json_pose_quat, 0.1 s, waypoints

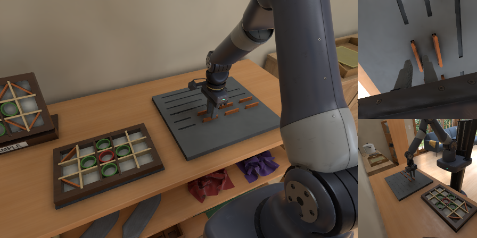R 522 -69 60, 1 0 -100, 100 0 1, 22. Base. Camera 6 302 605, 67 -30 -68, -41 -91 0
{"arm": {"position": [0.522, -0.069, 0.060], "rotation": [0.003, 0.707, 0.707, 0.001], "gripper": 0.022}, "base": [0.000, 0.000, 0.000]}

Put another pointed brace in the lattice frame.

{"arm": {"position": [0.523, -0.069, 0.055], "rotation": [0.005, 0.708, 0.706, 0.001]}}
